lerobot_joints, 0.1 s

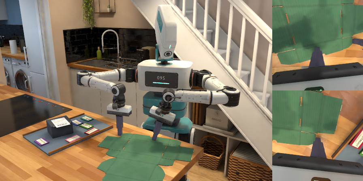R joints 94 45 -95 117 -88 88 -109, 396 -173 942, 0 -1 -100, 0 -100 1, 0. L joints 87 33 -87 112 91 -75 78, 399 30 946, 0 -29 -96, 0 -96 29, 0. Torso joints 373. Base. Camera 1602 374 1608, -90 -33 -30, -34 94 -2
{"right_j1.pos": 94.3, "right_j2.pos": 45.2, "right_j3.pos": -94.5, "right_j4.pos": 116.8, "right_j5.pos": -88.2, "right_j6.pos": 88.0, "right_j7.pos": -108.8, "right_grip.pos": 0, "left_j1.pos": 86.9, "left_j2.pos": 33.3, "left_j3.pos": -87.3, "left_j4.pos": 111.8, "left_j5.pos": 91.2, "left_j6.pos": -75.4, "left_j7.pos": 78.0, "left_grip.pos": 0, "t1.pos": 372.8, "forward.pos": 0.0, "left.pos": 0.0, "turn_left.pos": 0.0}

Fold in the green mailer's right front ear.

{"right_j1.pos": 91.5, "right_j2.pos": 51.8, "right_j3.pos": -91.4, "right_j4.pos": 117.8, "right_j5.pos": -85.5, "right_j6.pos": 81.1, "right_j7.pos": -114.5, "right_grip.pos": 0, "left_j1.pos": 86.4, "left_j2.pos": 33.2, "left_j3.pos": -87.7, "left_j4.pos": 111.6, "left_j5.pos": 90.8, "left_j6.pos": -75.0, "left_j7.pos": 77.8, "left_grip.pos": 0, "t1.pos": 372.2, "forward.pos": 0.0, "left.pos": 0.2, "turn_left.pos": 0.0}
